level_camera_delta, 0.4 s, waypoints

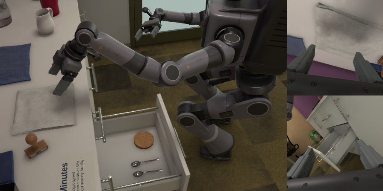R 5 869 1263, -40 8 -91, -81 44 39, 94. L -292 642 675, -59 80 -14, 34 8 -94, 86. Camera 1181, 0 73 69, 100 0 0

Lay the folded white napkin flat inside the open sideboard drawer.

R500500500 L458514480489513502500
